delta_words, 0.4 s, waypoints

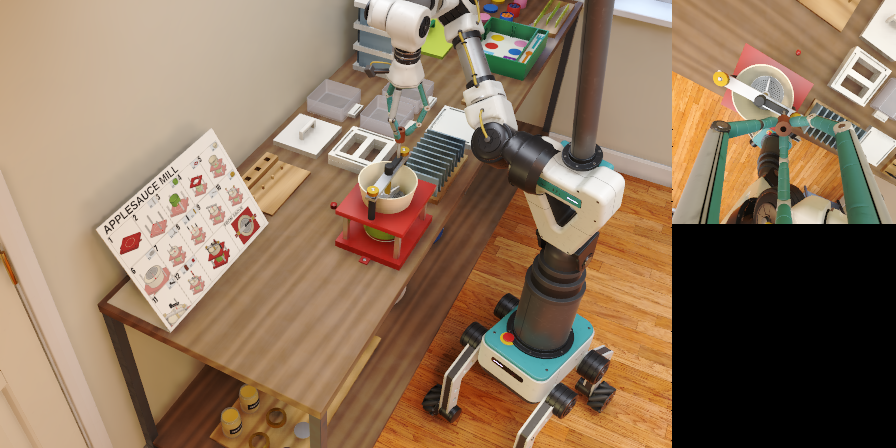R 161 1042 1428, 0 100 1, 49 -1 87, 18, tips 0 -17 199, 14 8 199, -12 7 199. Base. Camera 2119, 0 69 73, 100 0 0

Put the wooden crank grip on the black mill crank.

R down 10 away 1 tipnear 2 tipleft 1 close 15t500507498i491494497m507493497 B500500500
